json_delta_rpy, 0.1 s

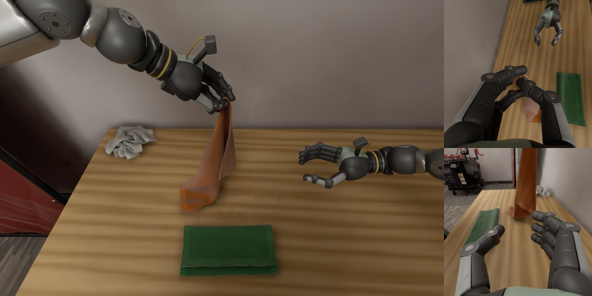R 460 -242 986, 8 96 -25, 100 -6 7, 47, tips 0 -33 145, 23 31 147, 0 32 146, -23 31 147. L 522 -3 1168, 25 -69 -68, -96 -9 -26, 0, tips 0 5 142, 23 5 142, 0 -10 148, -23 10 142. Base. Head 0 49. Camera 132 -1 1444, 66 0 -75, 0 -100 0

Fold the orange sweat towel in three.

{}
